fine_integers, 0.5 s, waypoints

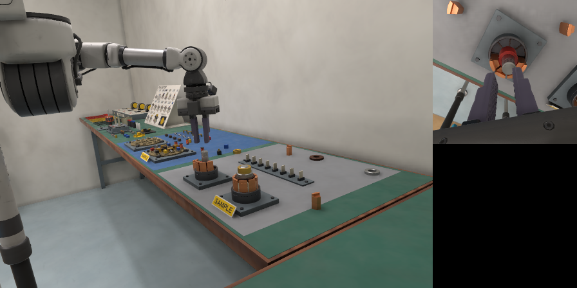R 611 133 129, 1 0 -100, 69 -73 0, 20. Base. Camera 240 -616 305, 47 85 -23, 86 -50 -8
61111,13298,12855,29164,11606,93,2006,0,0,0

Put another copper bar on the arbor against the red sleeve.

69580,6779,8094,29981,9324,31,2007,7,-1,4
